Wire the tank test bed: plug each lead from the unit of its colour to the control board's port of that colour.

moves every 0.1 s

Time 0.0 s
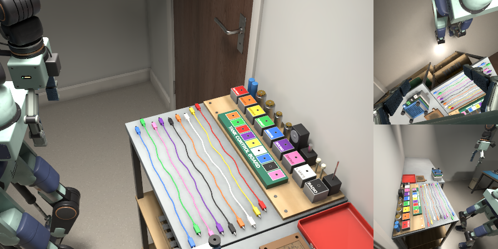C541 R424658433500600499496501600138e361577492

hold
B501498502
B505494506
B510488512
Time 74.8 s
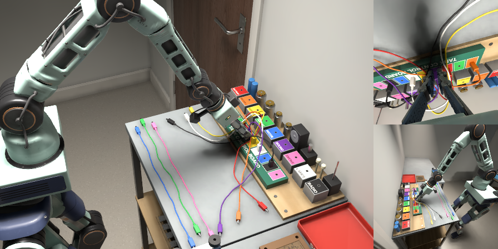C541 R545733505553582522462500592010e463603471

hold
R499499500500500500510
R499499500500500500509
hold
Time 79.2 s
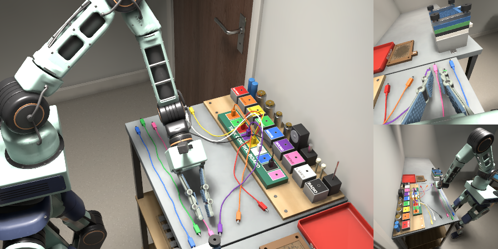C541 R512736432531557424407500462017e461614499

hold
hold
R504502489
R508505478
R508509477
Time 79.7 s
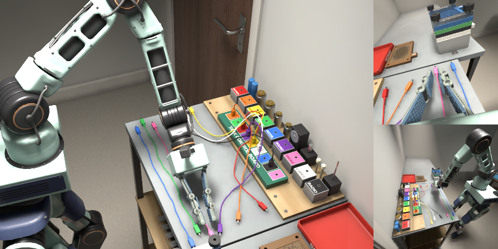C541 R514737427531557424407500462017e464616497

R505511484
R503510492500500500500
R502508496
R501505498
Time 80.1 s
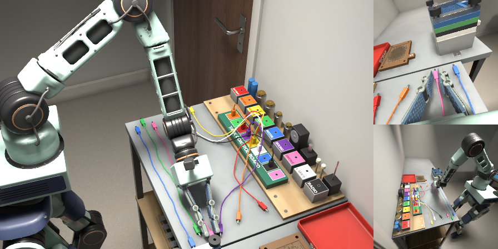C541 R516741422531557424407500462017e468620497

R500503498
hold
hold
hold
R500501500500500500483
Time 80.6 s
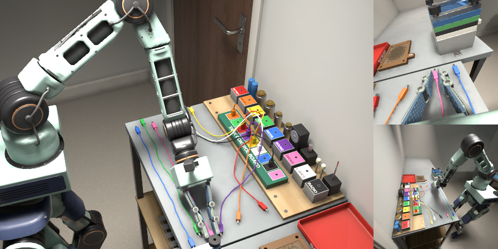C541 R516742422531557424407500462017e468621497

hold
hold
hold
hold
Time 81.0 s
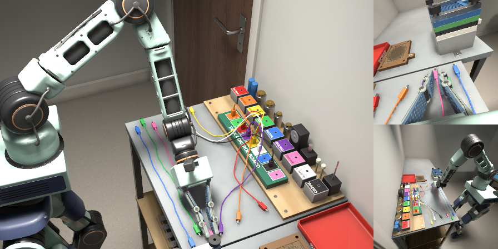C541 R516742422531557424407500462011e468621497

hold
hold
hold
R500494501501501500500
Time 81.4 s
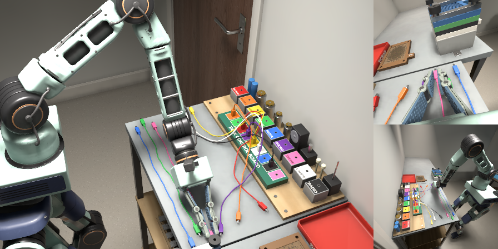C541 R516742422531557424407500462010e468621497

R501486502502502500500
R503477502506505498500
R505473503510508495500
R505471503513510494500
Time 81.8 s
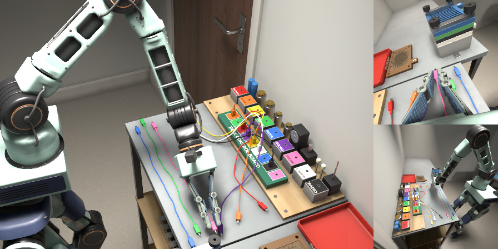C541 R517732423527564429405509471010e463610490

R505471503514511494500
R505472504514511494500
R506473506514511494500
R508476509514511494500
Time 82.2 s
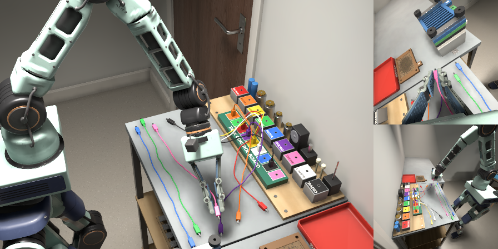C541 R519719426523577440403522491010e453596476

R509479512514511494500
R510484515514510494500
R511488517514510494500
R512492518514511494500
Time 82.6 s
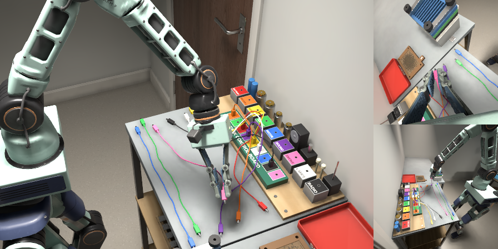C541 R524713432521586454405530512010e447591468

R513495520514511494500
R512499519514511494500
R511501518514510494500
R511503518514510494500
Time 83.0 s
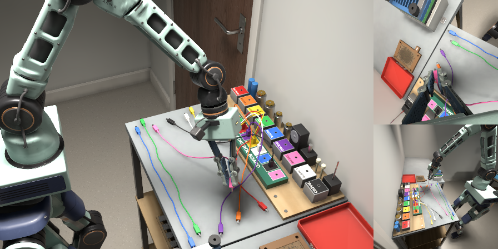C541 R529712441523592469412533534010e447590464

R511503518514511494500
R511504518514511494500
R511505517515511494500
R512505517515511493500
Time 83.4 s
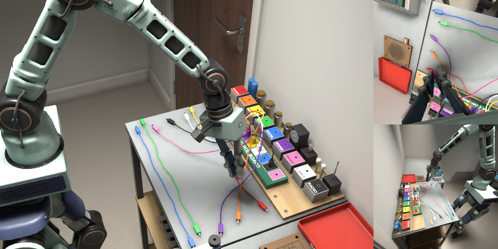C541 R534714448528595485423531555010e448590460

R513505516514510493500
R513506515514510494500
R515507514514511494500
R516507513514511494500
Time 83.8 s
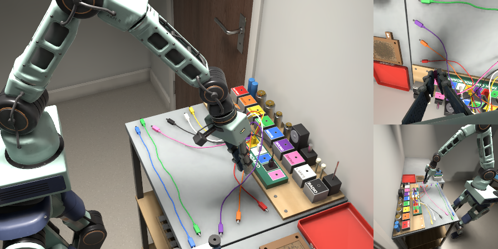C541 R540717455535594500436524573010e450592455

R516508512515511494500
R518509509515511493500
R519509507514510493500
R519509507514510494500
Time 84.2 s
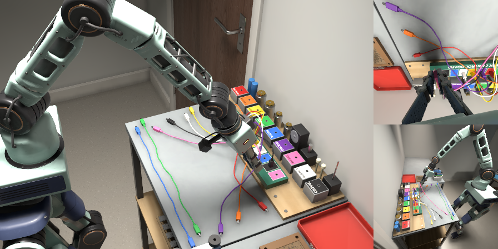C541 R548721459545588514451512586010e455596445

R519509506514510494500
R522510506512509494500
R525510508509507496500
R522509508505504498500
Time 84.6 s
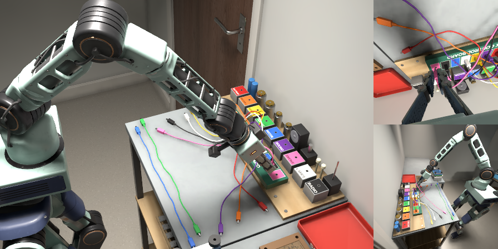C541 R558726462552583521462500592010e461604435

R516505507
R510502505
R506502503
R503501501
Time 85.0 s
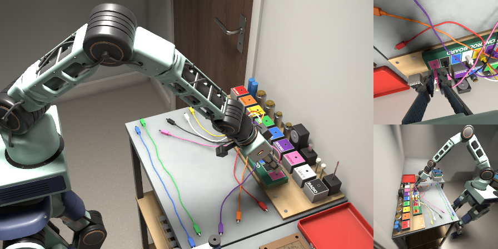C541 R562727464553582521462500593010e465607436

hold
R500500500
hold
R500501500
R500505500
R500509500
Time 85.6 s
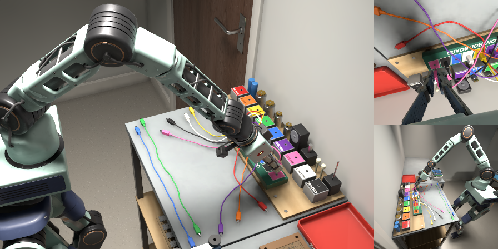C541 R562728464553582521462500593010e465608436

R500509500
R499507500
R499506500
R500506500
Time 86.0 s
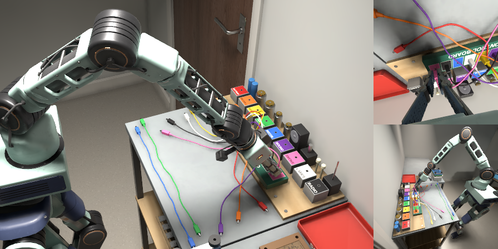C541 R562731464553582521462500593010e467610435

R499507500
R499510500500500501500
R499514499500500502500
R498517499
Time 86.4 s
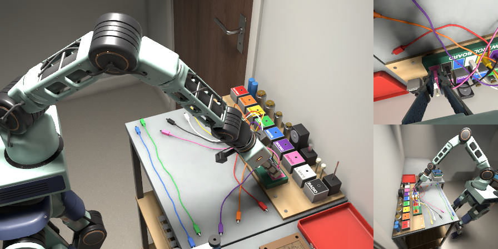C541 R562733464553582522462500592010e468611434

R498515499499500503500
R498513499499500503500
R499509500500500502500
R499504500
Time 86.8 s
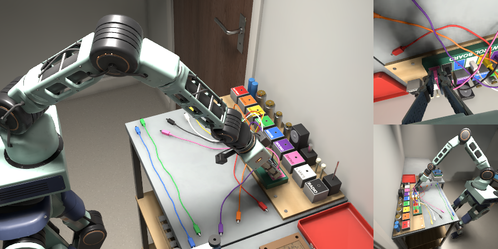C541 R562733464554582522462500592010e468612434

R500502500500500501500
R500500500
hold
R500499500
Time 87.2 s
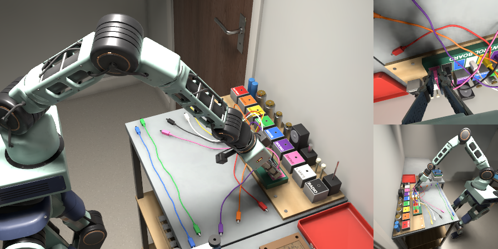C541 R562733464553582522462500592010e468611434

hold
hold
R500499500500500500510
R500499500500500500509
hold
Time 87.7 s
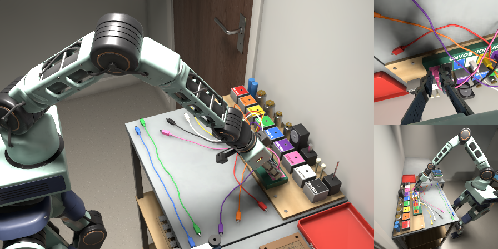C541 R562733464553582522462500592021e468611434

hold
R498498499500500500497
R494492498
R489483496501501501500
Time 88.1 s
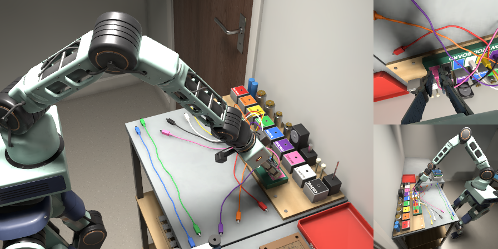C541 R561731464553582522462500592017e466610434

R484474493502503503500
R479470494503505507500
R475469498504508511500
R472473504506510514500
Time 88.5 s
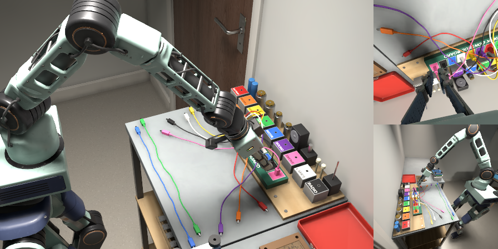C541 R552719462547586521470493595017e456599438

R468479510506511515500
R466485514506511515500
R466489518506511515500
R467492520506510515500
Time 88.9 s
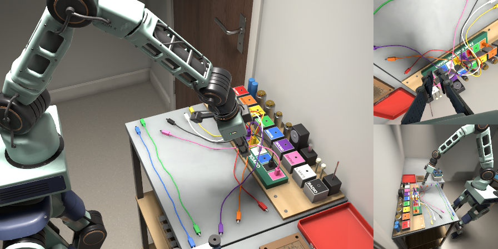C541 R538711467531592523489479597017e448591447

R466494522506510516500
R467496522506511515500
R467497522506511515500
R467498523506511515500
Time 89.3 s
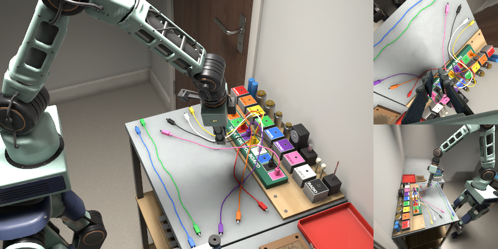C541 R523709477514595528511470595017e444588452

R469498522506510514500
R469499523506510514500
R469500523506510515500
R469500523507511515500
